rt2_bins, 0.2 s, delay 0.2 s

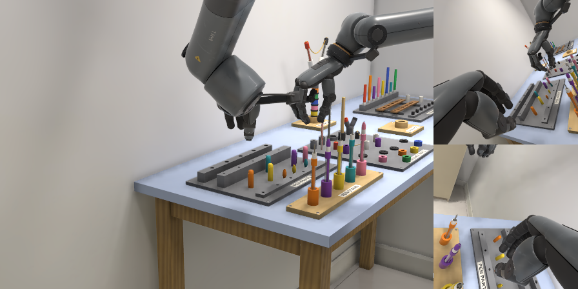R 466 -200 169, 2 -2 -100, 78 62 1, 18, tips 17 29 124, 25 64 124, 6 64 125, -13 40 67. L 487 87 207, 17 -48 -86, -50 71 -50, 14, tips 17 -32 124, 25 -62 124, 6 -62 125, -14 -63 121. Camera -12 1062 491, 48 -83 -28, -87 -50 -1

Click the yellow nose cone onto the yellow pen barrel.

0 144 115 114 128 129 102 207 128 128 128 128 128 128 128 128 128 128 128 128 128 128 128 128 128 128 218 128 128 128 128 128 128 128 128 128 128 128 128
